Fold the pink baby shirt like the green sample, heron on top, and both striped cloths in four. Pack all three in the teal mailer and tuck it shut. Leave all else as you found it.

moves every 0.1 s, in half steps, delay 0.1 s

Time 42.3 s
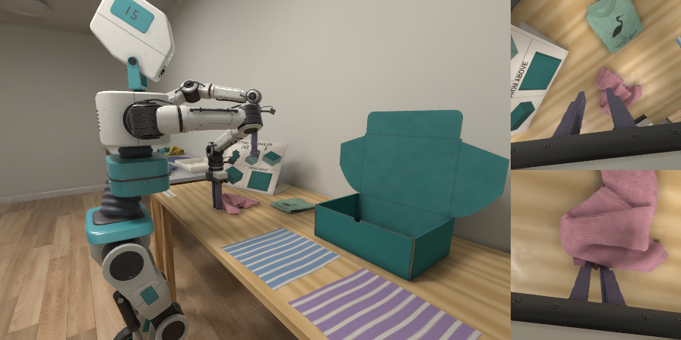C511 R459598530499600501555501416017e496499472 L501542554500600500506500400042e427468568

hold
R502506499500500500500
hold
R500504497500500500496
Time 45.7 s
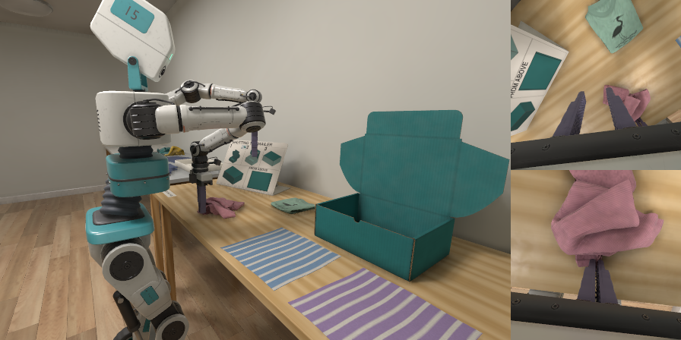C511 R445596511500600500555500416003e498497467 L501542554500600500506500400042e427468568

R499502498
hold
R500500500
hold
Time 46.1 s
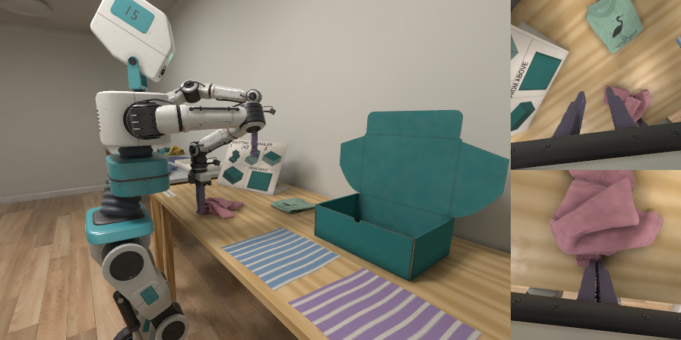C511 R444596510500600499555500416003e498498467 L501542554500600500506500400042e427468568

hold
L497504500500496500500
L495508497500490500497
L489516493500482500500
L484524493500474500500
L484528493500470500500
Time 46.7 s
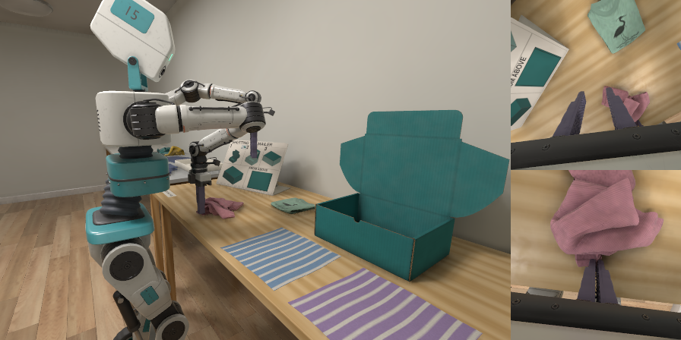C511 R444596510500600499555500416003e498497467 L499545553500600500516500401040e426466569

L485530491500470500500
L484532490500470500500e495500512
L482534491500470500500e495506517
L482536491500470500500e497512518
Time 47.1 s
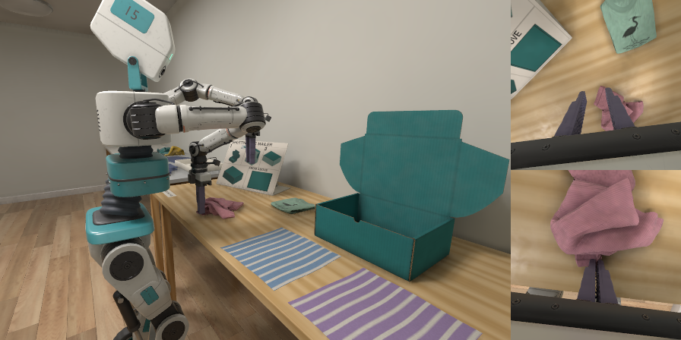C511 R444596510500600499555500416003e498497467 L495552551500600500539500408039e425466572

Re500496500 L484538490500470500497
L484540490500470500500
L482540491500470500500
L482540491500470500500e504500507
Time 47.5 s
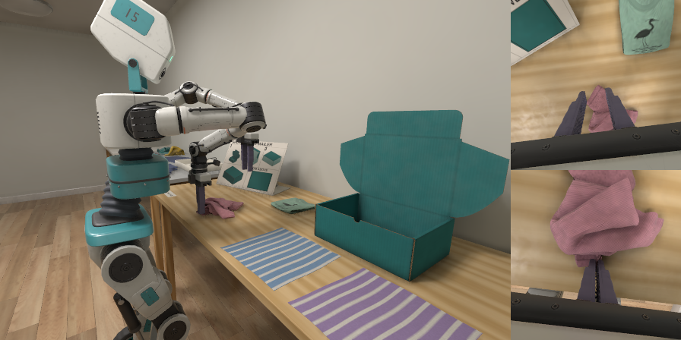C511 R444596510500600499555500416003e497497467 L491560549500600500559500419036e425468573

L484544490500470500500e507512512
L484546490500470500500e505516509
L484548490500472500500e504520507
L484544490500472500500e505522509
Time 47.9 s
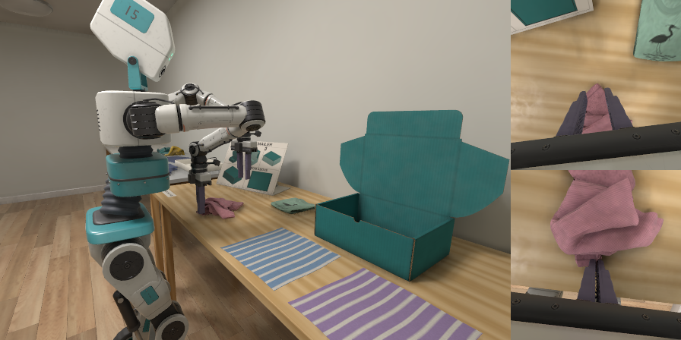C511 R444596510500600499555500416003e497497468 L488570547500600500576500435036e426472575

L484546490500470500500e505520506
L484550490500470500500e506526508
L484554490500470500500e506530508
L485556491500470500500e508532504
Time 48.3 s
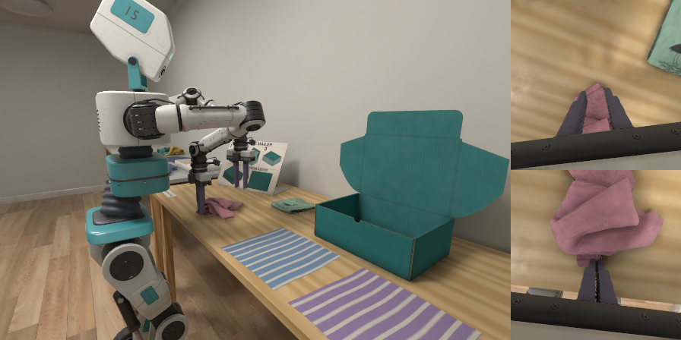C511 R444596510500600499555500416003e497496467 L484581545500600500589500454036e427477577

L484556490500472500500e508536506
L488542492500480500500e505528506
L495526497500486500500
L497512500
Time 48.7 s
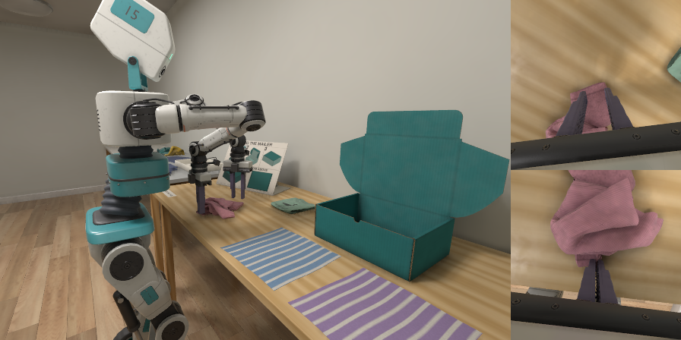C511 R444596510500600499555500416003e497496468 L481592543500600500596500471036e429483578

hold
L500500500
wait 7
L500502500
L500506500
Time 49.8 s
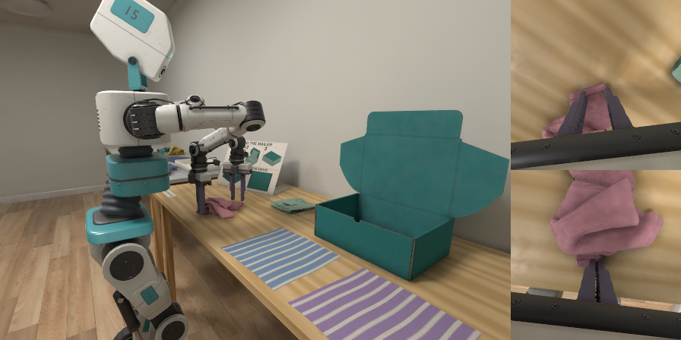C511 R444596510500600499555500416003e497496468 L481593543500600500596500473036e429484577

L500510500
L500510500
L500510500e499514506
L500510500e498518510
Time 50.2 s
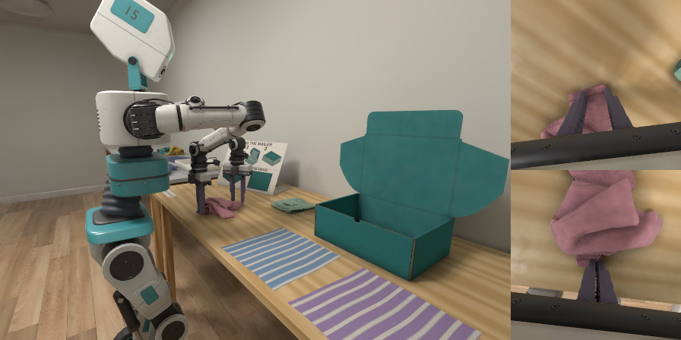C511 R444596510500600499555500416003e497496468 L481595543500600500596500472036e429486578

L500510500e498518510
L500510500
L498510501
L500510500
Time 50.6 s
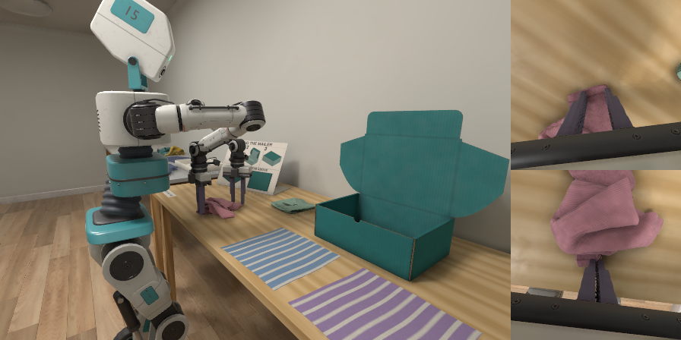C511 R444596510500600499555500416003e497496467 L481597543500600500596500473036e429489579

L500512500
L498512501
L500500500
hold
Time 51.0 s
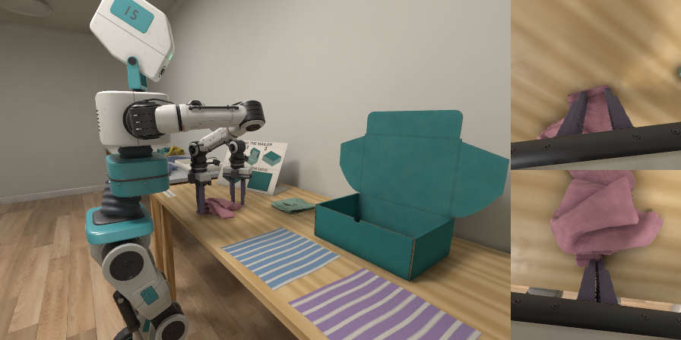C511 R444596510500600499555500416003e497496468 L481598543500600500596500473036e429489579

hold
hold
hold
hold
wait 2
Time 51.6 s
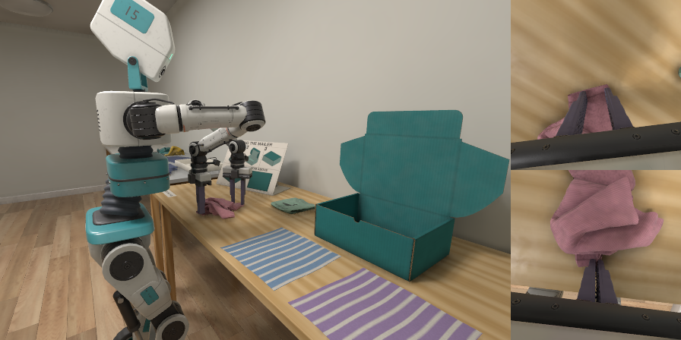C511 R444596510500600499555500416003e497496468 L481597543499600500596501473036e429489579

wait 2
L500502503
L500504503
hold
L500504500500500500494
hold
L500506500
hold
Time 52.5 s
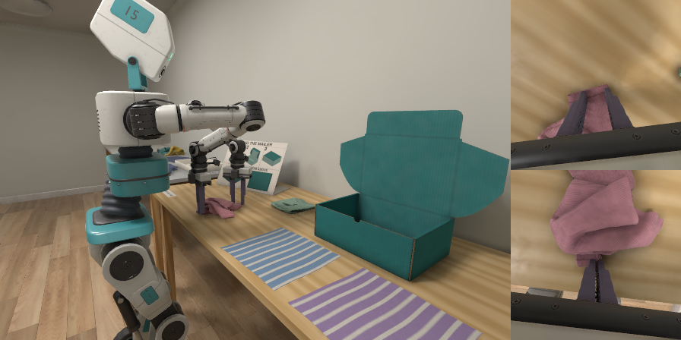C511 R444596510500600499555500416003e497496468 L481597543499600500596501473036e429489579

hold
L501504502
L501504502500500497496
hold
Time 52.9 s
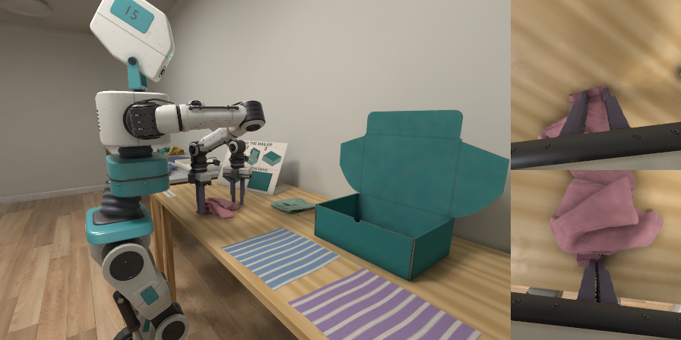C511 R444596510500600499555500416003e497496468 L481597543499600500596501473026e429489579

L501506502500500500495
L501506502500500500500
L503504500502500499495
hold
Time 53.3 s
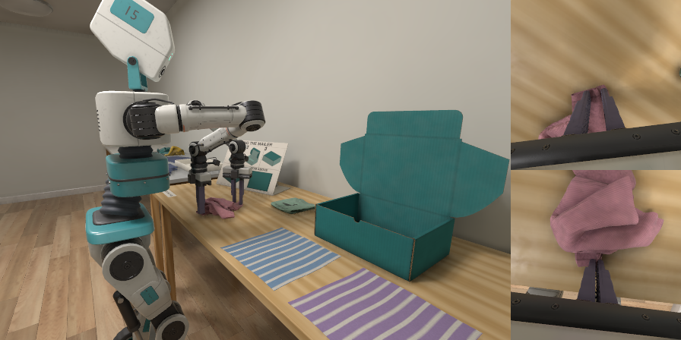C511 R444596510500600499555500416003e497496468 L481597543499600500596501473017e429489579

L500506500499500498495
hold
L500504500500500500496
hold
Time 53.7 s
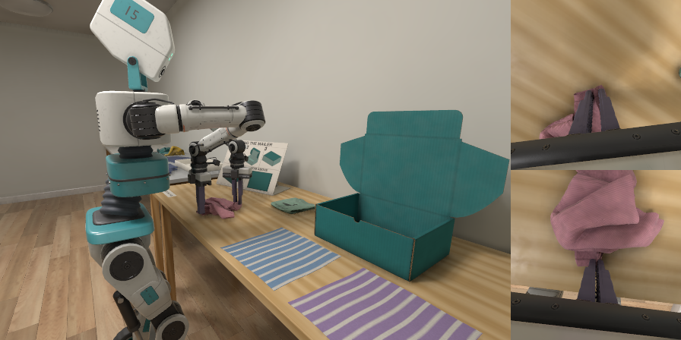C511 R444596510500600499555500416003e497496468 L481597543500600500596500473009e429489579

L503506500502500499497
hold
hold
hold
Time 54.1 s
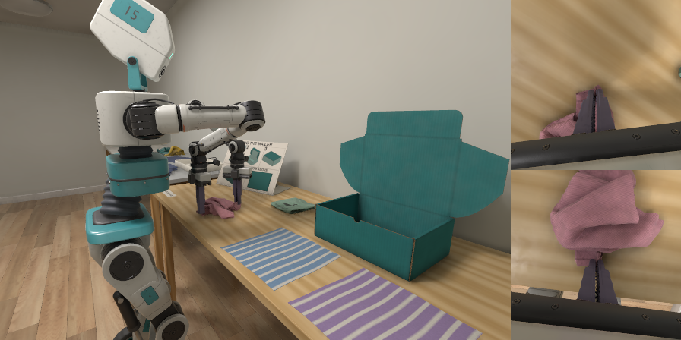C511 R444596510500600499555500416003e497496468 L481597543500600500596500472005e429489579

L500504500
L500504500500500500490
hold
L500506500
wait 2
L500504500
